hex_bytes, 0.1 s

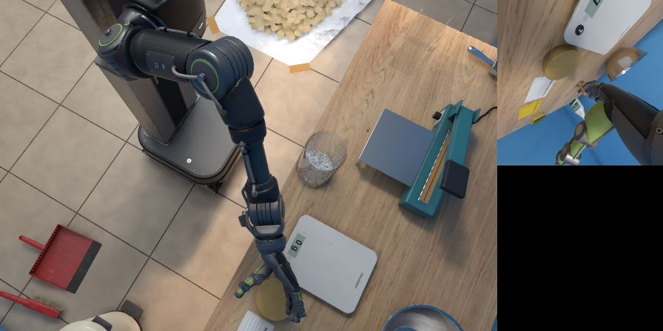R 41 847 -75, -46 12 -88, 82 42 -38, 83, tips 16 -17 107, 25 115 100, 7 117 105, -12 117 100, -32 110 81. Camera 981, 1 96 27, 100 -1 0

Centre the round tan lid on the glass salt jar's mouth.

84284F8007EF9388BC000800800800800800800800800800800800800800800800
